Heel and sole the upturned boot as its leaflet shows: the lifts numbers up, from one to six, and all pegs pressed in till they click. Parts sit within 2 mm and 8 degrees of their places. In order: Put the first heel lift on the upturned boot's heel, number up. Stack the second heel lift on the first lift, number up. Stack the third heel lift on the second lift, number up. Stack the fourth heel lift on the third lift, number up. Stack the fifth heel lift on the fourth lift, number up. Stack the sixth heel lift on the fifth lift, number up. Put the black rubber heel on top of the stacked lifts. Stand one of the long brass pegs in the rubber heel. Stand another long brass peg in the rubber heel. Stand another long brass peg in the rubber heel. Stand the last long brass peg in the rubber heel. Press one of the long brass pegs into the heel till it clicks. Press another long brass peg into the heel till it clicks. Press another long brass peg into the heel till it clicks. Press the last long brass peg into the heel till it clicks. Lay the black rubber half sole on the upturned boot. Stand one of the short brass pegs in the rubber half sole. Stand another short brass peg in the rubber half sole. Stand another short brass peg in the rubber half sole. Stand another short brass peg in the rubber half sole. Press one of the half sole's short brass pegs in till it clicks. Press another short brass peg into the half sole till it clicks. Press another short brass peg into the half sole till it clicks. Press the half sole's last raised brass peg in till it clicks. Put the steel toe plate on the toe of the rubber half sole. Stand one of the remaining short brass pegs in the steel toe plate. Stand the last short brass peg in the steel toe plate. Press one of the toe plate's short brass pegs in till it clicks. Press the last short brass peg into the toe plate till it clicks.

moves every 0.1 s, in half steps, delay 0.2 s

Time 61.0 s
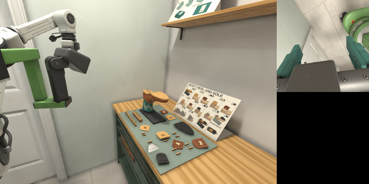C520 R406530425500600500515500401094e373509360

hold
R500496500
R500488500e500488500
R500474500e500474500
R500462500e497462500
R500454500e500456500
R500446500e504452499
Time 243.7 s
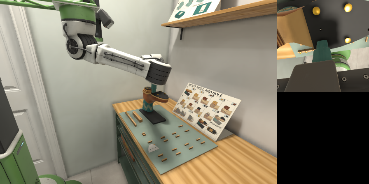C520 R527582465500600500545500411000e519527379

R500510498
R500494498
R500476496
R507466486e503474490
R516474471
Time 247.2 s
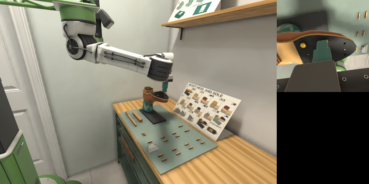C520 R546578463500600500545500411000e521523380

R482508539e506504534
R491516521
R496522506
R498524502
R500524500
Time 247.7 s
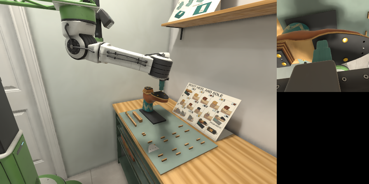C520 R542580472500600500545500411000e522523388

R500524500
R500522500
R500512500
R500498500
R500482500
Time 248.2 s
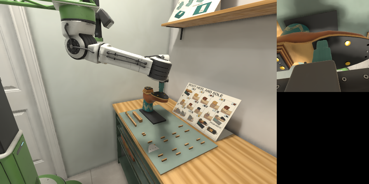C520 R542583472500600500545500411000e522525389

R500470500
R500468500
R500482500
hold
hold
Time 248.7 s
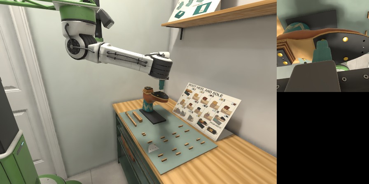C520 R542577472500600500545500411000e522523389

R495496478500490500540e497494474
R489494451500480500540e493488452
R484490419500468500540
R478490399500458500540
R476498387500452500540
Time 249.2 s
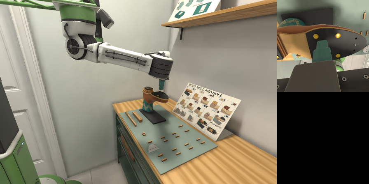C520 R541576466500600500554500416000e522522384

R474508383500450500540e452496390
R474524385500448500540e444500395
R476538391498448500540e438506401
R478556399498448500540e435518415
R479568405498450500537e434518424
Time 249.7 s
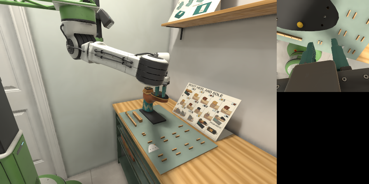C520 R535579436501600501585499448040e511521356

R481576411500450500500
R481578413500450500500
R481580415500452500500
R481582415498452500500
R481582415498452500500
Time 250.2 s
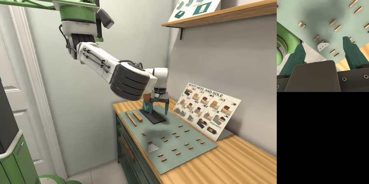C520 R529598411501600501600499492081e493526336

R481580417500452498500e450496465
R484572423500456498500e456494470
R486564431500462500500
R489546451500472500500
R492528468500482500500
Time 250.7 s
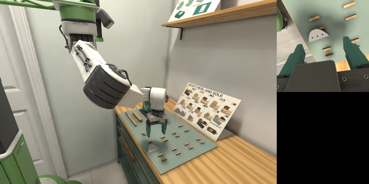C520 R525619390501600501594499533081e479527326

R495514484
R498504494500498500500
hold
hold
R502524502
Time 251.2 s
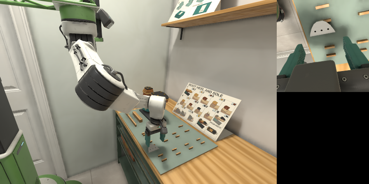C520 R523625384501600501590499544081e475527324

R502548502
R500558500498498500500
R498554500
R500542500
R500528500
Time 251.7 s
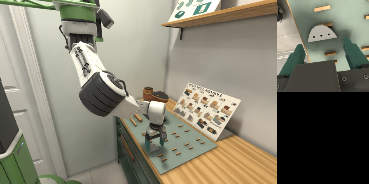C520 R523634384501600500589499545081e476532326

R500514500
R500506500500500498482
hold
R500500500
hold
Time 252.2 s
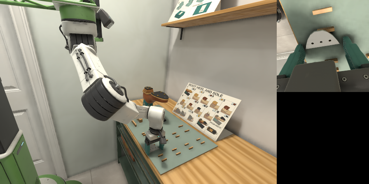C520 R524640384501600500589499545081e476537328

hold
hold
R502496502502502500490
R502478504502508500490
R503456510502518500490
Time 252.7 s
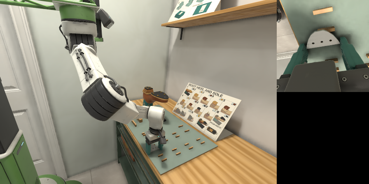C520 R523640384501600500589499545069e476537328

R508436528504544504500
R513424545506572506500
R515414555506588508500
R517410557507594510500
R517410559507596512500e519514517
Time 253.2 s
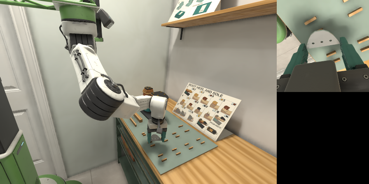C520 R526625391500600504600500506069e474536327

R517410559507596514500e525510521
R515408561505596516500e531508524
R517408559503596516500e538506528
R517410559503594518500e542502530
R517412559503594518500e546496532
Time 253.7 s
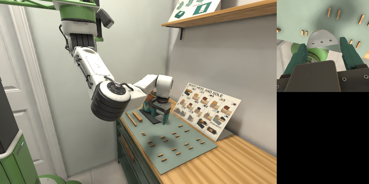C520 R530600407495599512568512427069e479539331

R517416561501596520500e550490535
R520422565501596522500e554488541
R522440573501594524500e555490547
R525460583499594524500e555496557
R527480593497594526500e554504565
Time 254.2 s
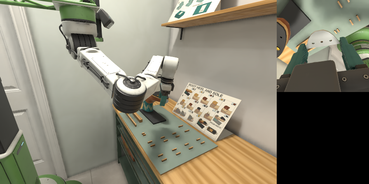C520 R535579423490598519485518403069e492538340

R529496595497592526500e550510571
R527506587497580524500e540512566
R522512571499564518500e527512555
R514520543499540510500
R507526520500520504500
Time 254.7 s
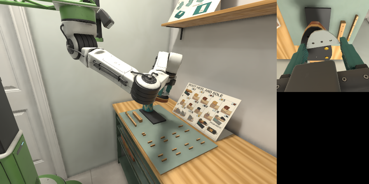C520 R542576446486595526418504443069e506538358

R502518506
R500506502500502500500
hold
hold
R500500498
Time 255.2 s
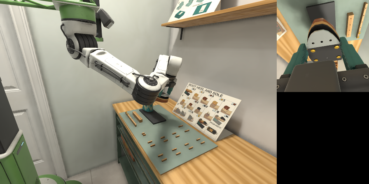C520 R544580451486595528411500455069e507541363

R500504500
R498508500500498502500
R498508500
R498508500
R500508500
R500508500502500500510
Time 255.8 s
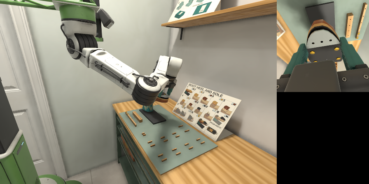C520 R543581451485595528411500454069e507542363

R500504500502500500509
hold
hold
hold
hold
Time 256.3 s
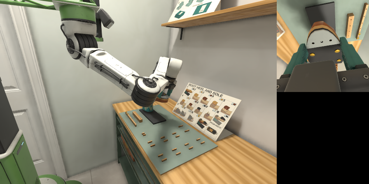C520 R543583451485595529411500454071e506543363

hold
hold
R500476500
R498454500498498498500
R486446505498496498500
R469452512498490496460
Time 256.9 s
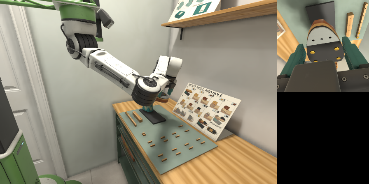C520 R543580451485595529411500454078e507543363

R439466523498480492460e510482499
R412484533495472488460e508490506
R396504538495464486500e507504516
R394520540493460486460e507512526
R402546535493460486460e504524532
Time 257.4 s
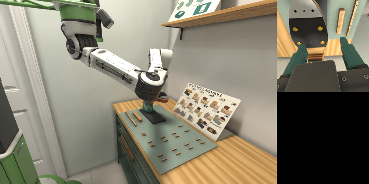C520 R529571457488597523420505440066e509537363

R414568531493462488500e500530534
R421586528493462490500e498534534
R427592526491462490500
R431594524491462490500
R431594524491462490500
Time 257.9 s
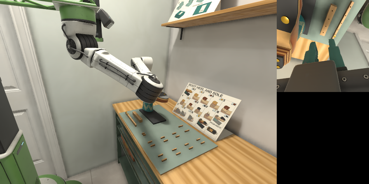C520 R505587465493599514448508415022e510544371

R431594524491464490500e497532550
R433592524492464492500e497528554
R437586521492466492500e495528556
R445576521494470494500e493526552
R459556514496478496500e494518540
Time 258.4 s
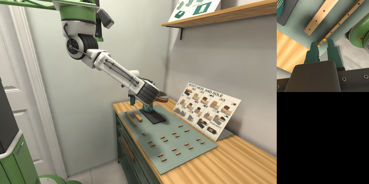C520 R487613472498600504480503402021e509553385

R474534507498486498500
R486514503
R496504502500498500500
hold
hold
